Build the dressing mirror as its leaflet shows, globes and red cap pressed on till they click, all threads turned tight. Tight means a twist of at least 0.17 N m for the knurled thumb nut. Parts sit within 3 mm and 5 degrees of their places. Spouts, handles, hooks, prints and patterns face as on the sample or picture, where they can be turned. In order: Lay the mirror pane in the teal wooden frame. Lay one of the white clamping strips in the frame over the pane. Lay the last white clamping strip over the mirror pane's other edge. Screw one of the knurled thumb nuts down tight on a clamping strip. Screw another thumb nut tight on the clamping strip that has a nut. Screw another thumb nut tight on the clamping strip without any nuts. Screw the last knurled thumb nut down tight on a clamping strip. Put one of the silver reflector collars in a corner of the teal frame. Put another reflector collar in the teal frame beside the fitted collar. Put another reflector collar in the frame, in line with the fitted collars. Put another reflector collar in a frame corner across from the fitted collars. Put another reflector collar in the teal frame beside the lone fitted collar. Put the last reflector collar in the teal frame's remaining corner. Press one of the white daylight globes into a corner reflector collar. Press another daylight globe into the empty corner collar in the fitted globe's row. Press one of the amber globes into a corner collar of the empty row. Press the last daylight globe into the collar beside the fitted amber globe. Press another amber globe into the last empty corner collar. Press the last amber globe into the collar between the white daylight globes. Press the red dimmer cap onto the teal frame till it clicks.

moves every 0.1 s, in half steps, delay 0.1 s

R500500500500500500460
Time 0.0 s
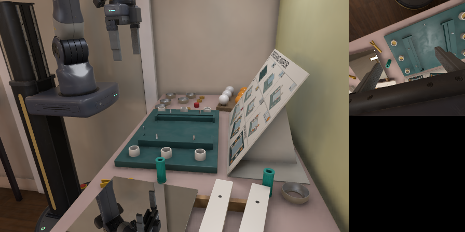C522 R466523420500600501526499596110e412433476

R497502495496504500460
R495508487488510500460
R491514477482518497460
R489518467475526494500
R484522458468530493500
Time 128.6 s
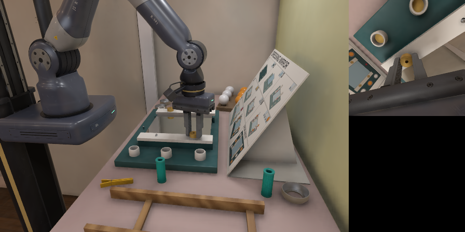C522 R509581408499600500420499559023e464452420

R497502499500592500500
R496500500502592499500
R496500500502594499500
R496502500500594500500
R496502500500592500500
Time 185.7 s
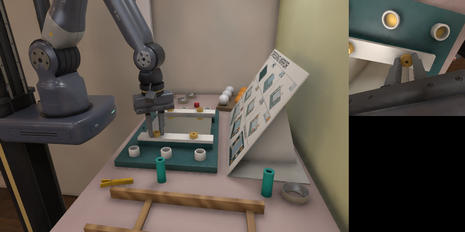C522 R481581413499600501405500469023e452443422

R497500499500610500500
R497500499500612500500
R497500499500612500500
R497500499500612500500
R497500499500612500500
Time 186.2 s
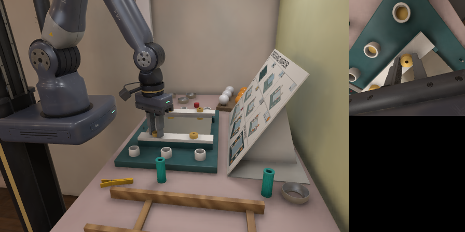C522 R481581413500600501431499573023e452443422

R497500499500612500500
R497500499500612500500
R497500499500610500500
R497500499500610500500
R497500499500614500500
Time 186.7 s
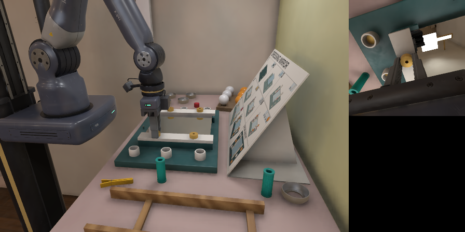C522 R481581413500600500527500596023e452443422

R497500499500612500500
R497500499500612500500
R497500499500612500500
R497500499500614500500
R497500499500612500500
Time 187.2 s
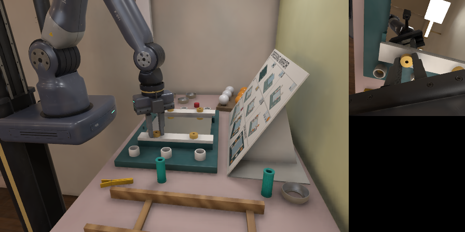C522 R481581413500600500597500525023e452443422

R497500499500610500500
R497500499500612500500
R497500499500610500500
R498500501500612500500
R498500501500612500500
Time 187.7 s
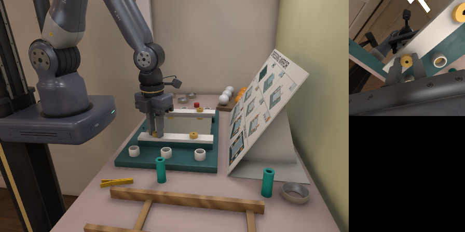C522 R481581413499600500571501429023e452443422

R497500499500612500500
R500500500500482500500
R500500500
hold
hold
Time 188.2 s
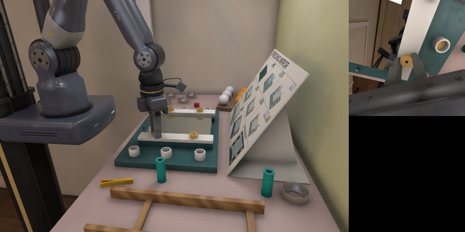C522 R481581413499600500538501408023e452443422

hold
R500498500500510500500
R500498500500522500500
R500498500500520500500
hold
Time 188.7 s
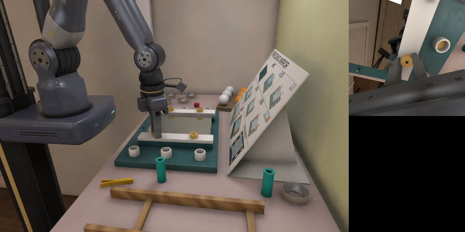C522 R481581413499600500537501407023e452443422

hold
R497500499500504500520
hold
hold
hold
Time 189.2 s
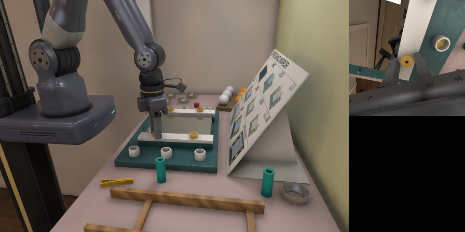C522 R481581413499600500534501406033e452443422

hold
hold
R500496500
R500478504500498500500
R501460513499496498500
R505456539499490498500
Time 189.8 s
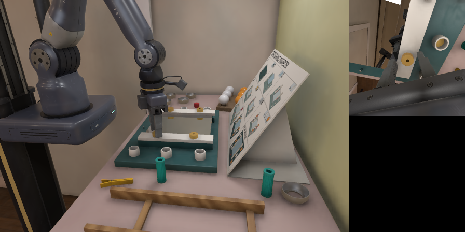C522 R481578414499600500534500406043e451442422

R512462567500482500500
R519474594501474502500
R523484612502470499500
R522492619502468499500
R522496622502468499500
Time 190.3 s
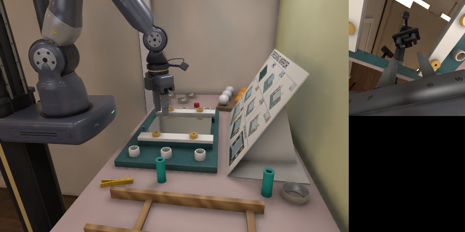C522 R485571436500600500553500415043e444438434

R517500622502468499500
R514500625503466501500
R507500621503466501500
R503500622502468499500
R498500622502468499500
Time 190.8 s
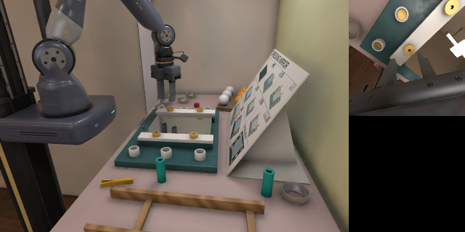C522 R489570469500600500576500435043e446440450

R495500620502468499500
R488500617501468502500
R486500609503472501500
R486500597503474501500
R485502588502476499500
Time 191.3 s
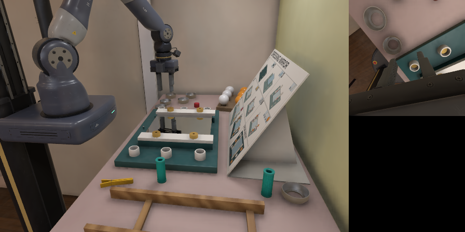C522 R486570500500600500591500459043e446444466

R486502578502478499500
R488502570500480500500
R489504560501484502500
R490508550503488501500
R493510539502490499500
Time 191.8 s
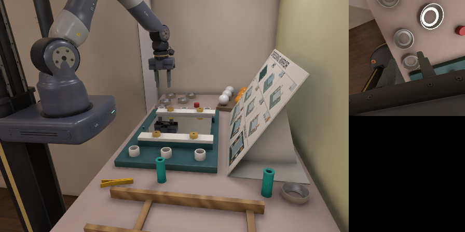C522 R483572520500600500597500476043e445449477

R495510531500492500500
R496512516500494500500
R499512505
hold
R499502498
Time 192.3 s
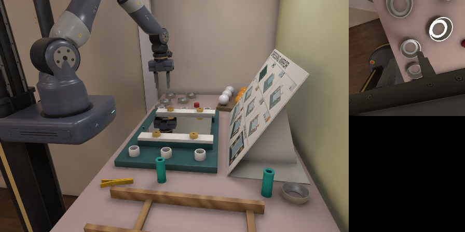C522 R482575525500600500598500482043e446453482

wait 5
R501498497
hold
hold
hold
R499500498500500500524
hold
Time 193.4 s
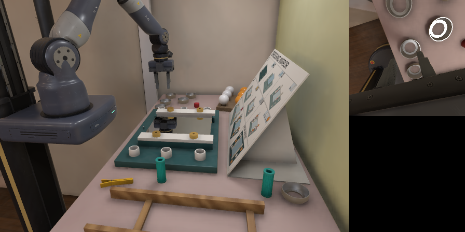C522 R482575525500600500598500482043e446453482

hold
hold
hold
hold
R501508495
R506526490
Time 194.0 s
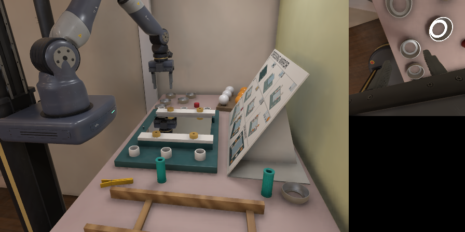C522 R482575525500600500598500482067e446453482

R507544489
R507556491
R504556495
R501548497
R499536498
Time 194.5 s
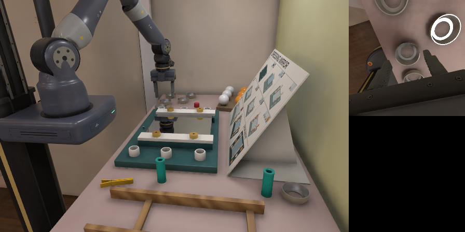C522 R483587523500600500598500481067e451459486

R499526498
R500516500
hold
hold
hold
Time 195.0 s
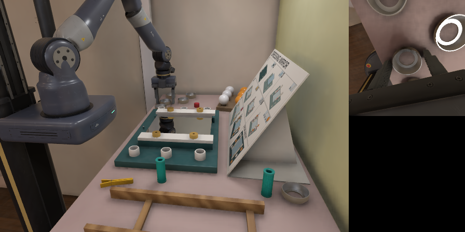C522 R484593523500600500598500481067e454463489

R498498497501500502484
hold
hold
hold
R499488498
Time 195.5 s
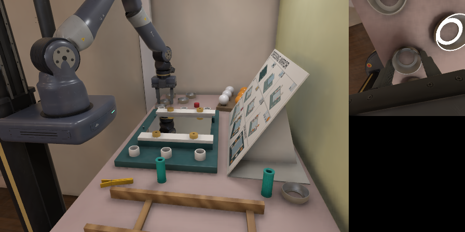C522 R483593523499600500598501481054e454463488

R499468498500500500497
R499446498
R499426498
R498408497
R494396494499496498500
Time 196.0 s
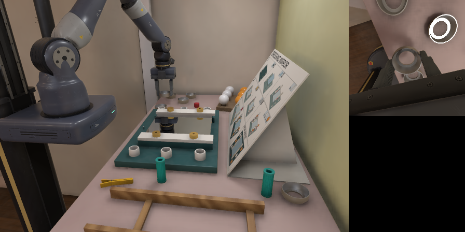C522 R483580523499600500598501481054e450457484

R478406476499484498500
R454438446500466500500
R455470420500452500500
R480490407500444500500
R502498406500442500500
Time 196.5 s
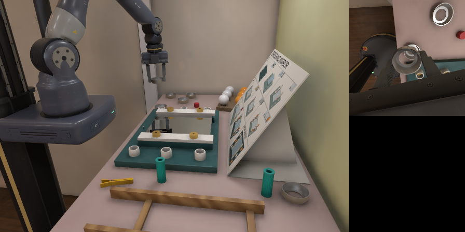C522 R476563513500600500600500504054e438442470

R514502410498446501500
R517504420498452501500
R517510431500458500500
R516516441500464500500
R512524453497472499500
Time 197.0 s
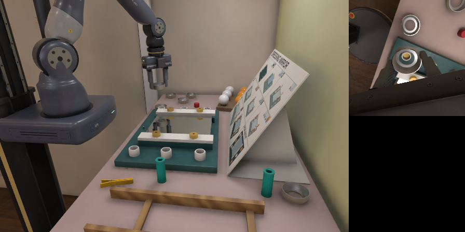C522 R480565489499600501585500552054e438439459

R507530468499480498500
R501530483500490500500
R500526493
R501518497
R499510498
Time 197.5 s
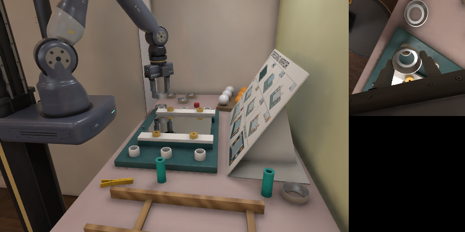C522 R481572484499600500578500562054e444441459

R499504498
hold
hold
R500518496
R499538494
R499546494
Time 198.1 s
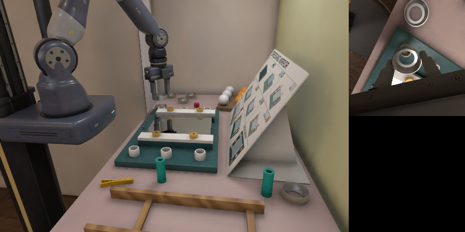C522 R481575483499600500578500562054e446443460

R498540497
R498534497
R499528498
R499524498
R499520498
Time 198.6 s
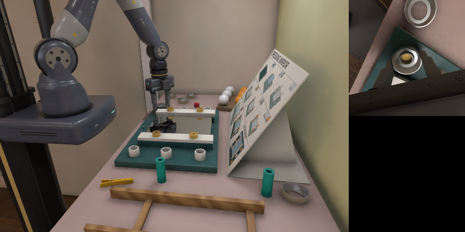C522 R481585483499600500578500562054e454449465

hold
R499502498
hold
hold
R499500498500498500513
hold
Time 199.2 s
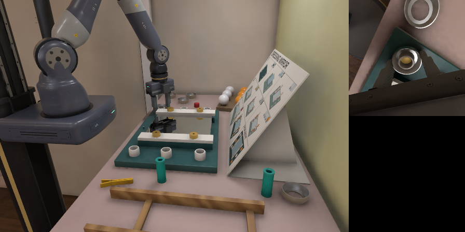C522 R481588483499600500579500562054e456450466

hold
hold
R499486498
R499468498
R495444499
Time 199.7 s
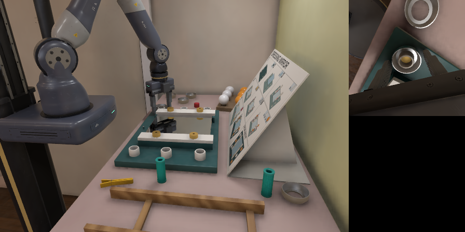C522 R481586483499600500578501563067e455450466

R489426502
R477430521500486500500
R466458548500460500500
R471482573499438498500
R491494587500424500500
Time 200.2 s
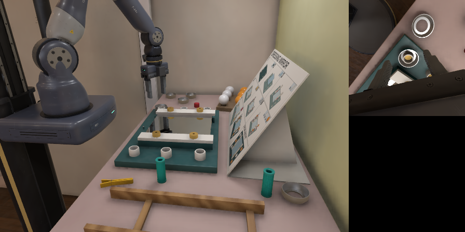C522 R476572490500600500564500577067e442441461

R512498591500420500500
R521500594500416500500
R523500593500416500500
R524498591500416500500
R525498588502418499500
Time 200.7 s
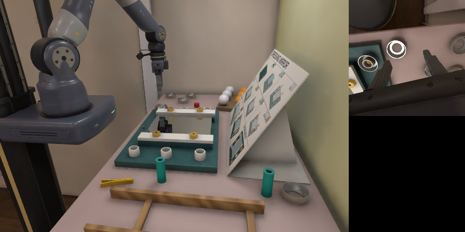C522 R479572513500600499501501600067e443447474

R523500582502424499500
R522500575500430500500
R519500570500434500500
R516500562500442500500
R517500555502448499500
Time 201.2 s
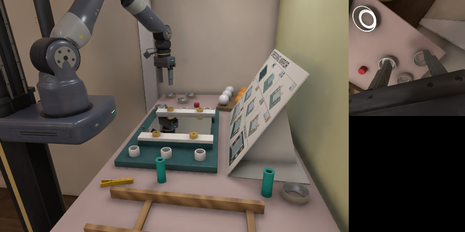C522 R485572535500600500436500577067e447456486

R514502547502454499500
R510504540500462500500
R510504536500468500500
R507506528500474500500
R504508519500482500500
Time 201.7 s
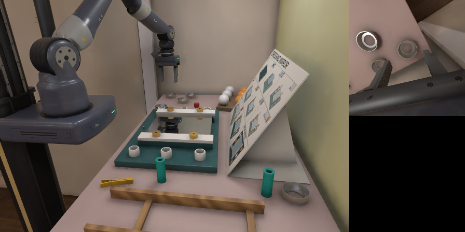C522 R489573549500600500410500543067e449463493

R502510511502490499500
R501508502502496499500
hold
R499500498
hold
hold
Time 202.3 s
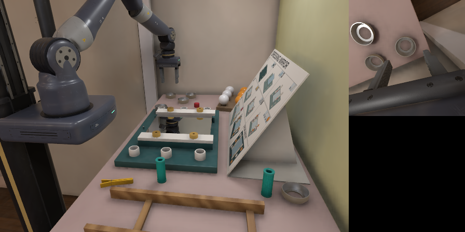C522 R490575551500600500407500537067e450466495

R500516496
R499536491
R499554491
R499560494
R501554497
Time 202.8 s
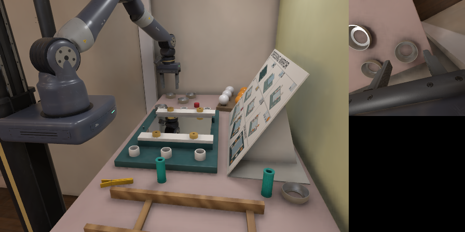C522 R490584550500600500407500537067e452469496

R499542498501498502500
R499530498
R499520498500500500500
R499510498
hold
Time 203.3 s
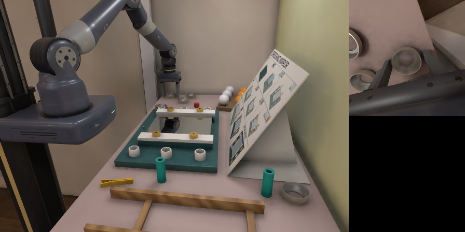C522 R490593550499600500407499536067e454476500

hold
R499498498500500500484
hold
hold
hold
R499494498
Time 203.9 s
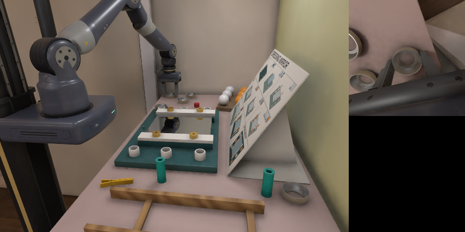C522 R490594550499600500407499536054e454476500

R499478498
R499456498
R499432498
R498414497
R496398489
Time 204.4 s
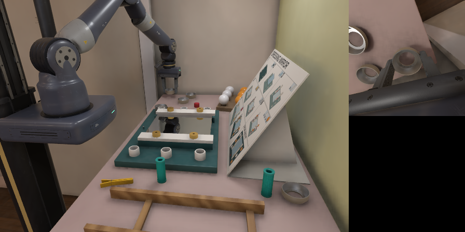C522 R490588550499600500407499536054e452471497

R492396475
R484424438
R479458403
R491484384
R508496381
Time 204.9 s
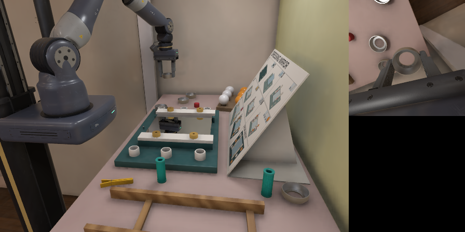C522 R487564537499600500407499536054e446454484

R522500382
R531500381
R537500390
R537500399
R535502407
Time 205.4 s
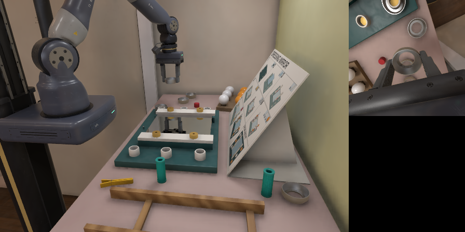C522 R493564506499600501407499536054e447446468

R533504415
R528510425
R524514432
R518520445
R517522457
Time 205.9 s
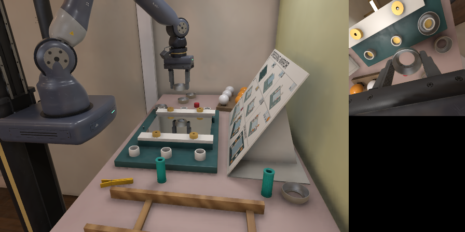C522 R502566485499600501407499536054e451445458

R511526472
R504528484
R501522495
R499514498
R497506499
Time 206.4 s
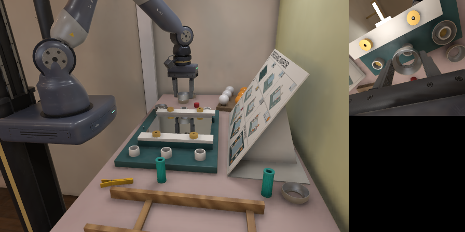C522 R505572478499600500407499536054e457448457

hold
hold
R499498498
R499502498
R498520501
R497536502
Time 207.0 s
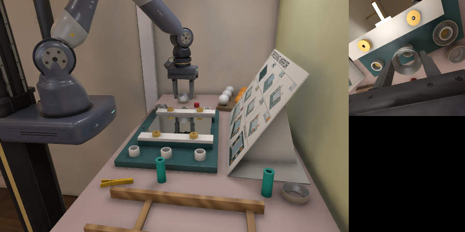C522 R505574478499600500407499536054e457448457

R498542501
R497538499
R497532499
R497528499
R499524498
